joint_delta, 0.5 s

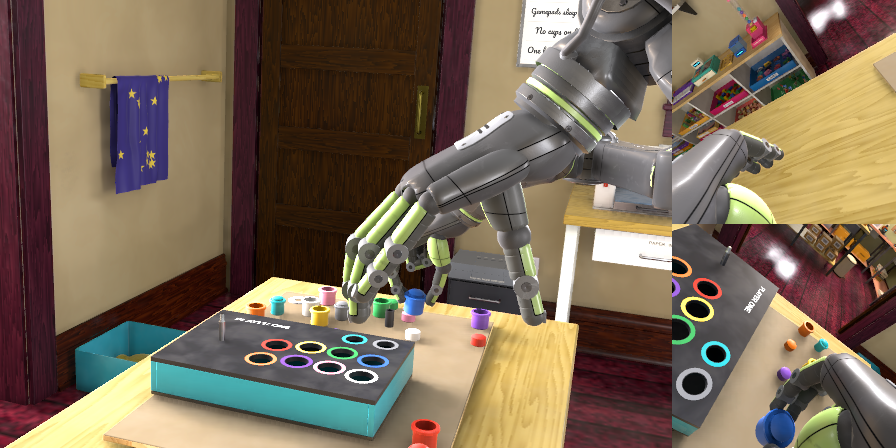R joints 87 75 -87 133 53 -83 79, 417 -302 113, 0 0 -100, 95 -32 0, 25, tips 15 26 124, 24 66 125, 6 65 125, -10 42 56, -22 41 52. L joints 101 66 -64 121 82 -97 53, 423 266 293, 0 0 -100, -100 0 0, 96, tips 15 12 123, 21 -106 124, 4 -106 125, -13 -107 122, -28 -104 102. Torso joints 372. Base. Camera 469 773 461, 6 -97 -23, -100 -8 5

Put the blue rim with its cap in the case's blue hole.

R509298496431500482516485t501514497i499493498m500495499r500502499l500501499 L503499501498502497500500 T498 B500500500
